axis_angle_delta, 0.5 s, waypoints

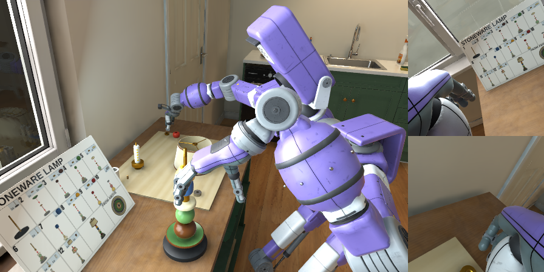R 353 -784 44, 18 -3 -98, -16 -99 0, 23, tips 17 21 106, 17 73 107, 6 43 74, -10 40 66. L 493 230 362, 0 0 -100, -91 42 0, 96, tips 15 12 123, 21 -106 124, 4 -106 125, -13 -107 122. Base. Camera 675 669 722, -31 -84 -44, -94 34 3

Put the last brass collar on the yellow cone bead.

right position: 0.1 0.1 -3.9; rotation: -0.59 0.50 -0.64 0.6; gripper: 2.3; thumb: -0.1 0.0 0.0; index: 0.0 -0.1 0.0; middle: 0.0 0.0 0.0; ring: 0.0 0.0 0.0
left position: 0.0 0.0 0.0
